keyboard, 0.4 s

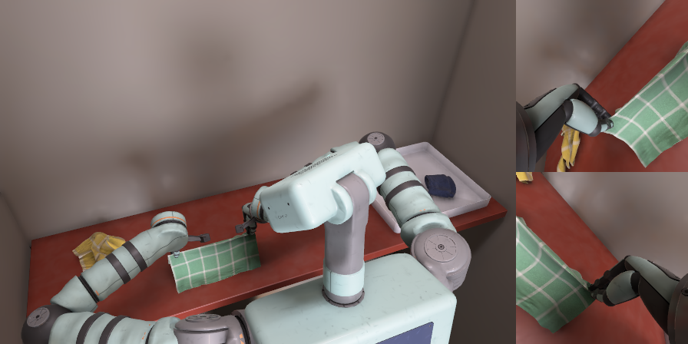R -27 857 801, 0 100 0, -36 0 93, 0, tips 13 31 104, 20 36 104, 6 38 105. L -223 856 726, 0 100 0, 36 0 -93, 0, tips 11 -29 104, 15 -39 104, 5 -39 104. Base. Camera 947, -1 63 77, 100 1 0

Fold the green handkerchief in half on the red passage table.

R> d6 r36 s39 L> d6 r35 s37
